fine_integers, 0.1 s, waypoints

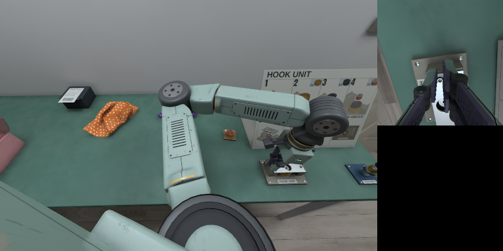R 546 -165 844, -1 0 -100, 97 26 0, 7. Base. Head 22 50. Camera 227 29 1325, 60 24 -77, 37 -93 0
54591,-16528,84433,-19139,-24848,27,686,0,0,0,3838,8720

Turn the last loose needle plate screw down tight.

54565,-16541,84435,-19106,-24883,18,0,0,-99,1,3685,8692
